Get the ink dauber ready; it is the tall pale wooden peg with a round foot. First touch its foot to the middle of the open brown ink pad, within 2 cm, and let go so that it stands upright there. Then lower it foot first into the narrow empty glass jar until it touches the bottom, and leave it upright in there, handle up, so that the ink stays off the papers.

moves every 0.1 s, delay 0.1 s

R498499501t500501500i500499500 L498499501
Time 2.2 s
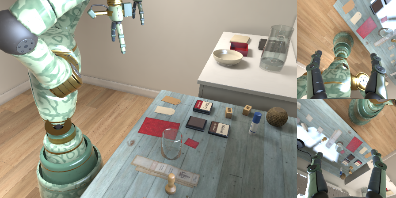C533 R481551397500600500463500593083t500451596i500549597e434534364 L492552465500600500536500407084t500550596i500451597e441528497

R499501500t500509500i500488500
R501505498t500512500e506505494
R504512494500501500500t500511500i500489500e508509490
R507518491t500509499i500490499 L499500500
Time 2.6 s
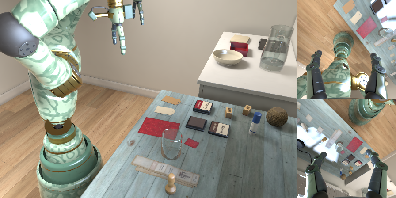C533 R483554396500600500464500593065t500461597i500537597e435536362 L492552465500600500536500407084t500550596i500451597e441528497

R510526487500502500500t500507500i500489500
R513534483500503500500t500506500i500489500
R515539481500503499500t500505500i500495500
R516541480500503499500t500506500i500495500e508522486
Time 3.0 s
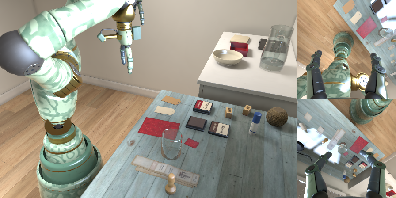C533 R489568389500600500467500595047t500469597i500527597e439545355 L492552464500600500536500407084t500550596i500451597e441528497

R516541480499503500500t500507500
R516541480499503500500t500501500i500491499
R516541480500503500500t500519495i500468487
R516542479500503500500t500509498i500487497
